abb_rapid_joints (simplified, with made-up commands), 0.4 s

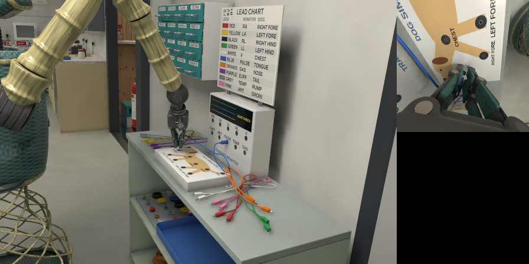R joints 148 7 1 118 27 -22 -85, 689 -195 847, 18 27 -95, -84 55 0, 11. Torso joints 497. Base. Camera 55 -1498 1328, 47 84 -29, 88 -48 4
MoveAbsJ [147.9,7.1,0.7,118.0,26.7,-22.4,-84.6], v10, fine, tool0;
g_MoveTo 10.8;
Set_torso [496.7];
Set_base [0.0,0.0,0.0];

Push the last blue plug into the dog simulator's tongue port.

MoveAbsJ [147.0,8.1,1.2,118.3,26.7,-21.0,-85.1], v30, fine, tool0;
g_MoveTo 0.0;
